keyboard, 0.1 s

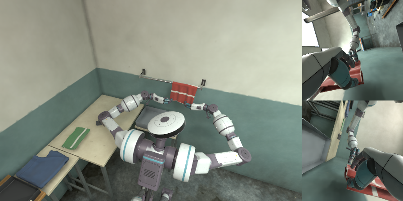R 383 1025 1339, -38 23 89, -92 -21 -34, 40, tips 21 28 153, 30 89 154, 6 89 155. L 189 1015 1390, 86 23 46, -51 19 84, 40, tips 22 -28 153, 30 -88 155, 6 -88 155. Base. Camera 2093, 0 59 80, 100 -1 0

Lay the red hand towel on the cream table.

R> a1 s4 x3 thumb 0 3 0 index 0 -2 0 middle 0 -3 0
